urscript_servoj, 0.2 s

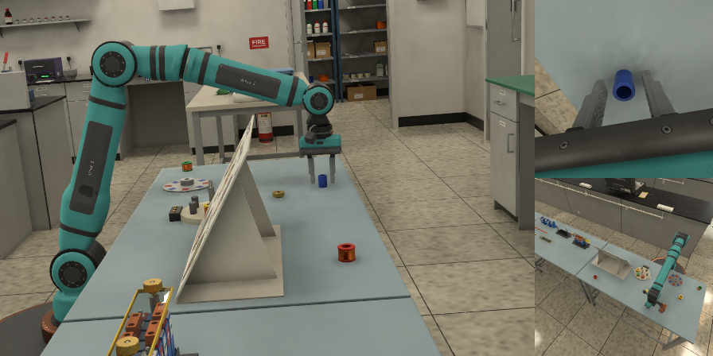R joints 7 13 96 0 71 -82, 770 -89 24, 0 0 -100, -96 27 0, 44. Base. Camera 420 -1960 488, 10 97 -23, 99 -12 -8
servoj([0.1253, 0.2287, 1.6778, 0.0009, 1.2323, -1.4229])
rq_move(153)
set_base([0.000, 0.000, 0.0000])

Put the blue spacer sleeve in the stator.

servoj([0.1257, 0.2285, 1.6787, 0.0011, 1.2329, -1.4233])
rq_move(239)
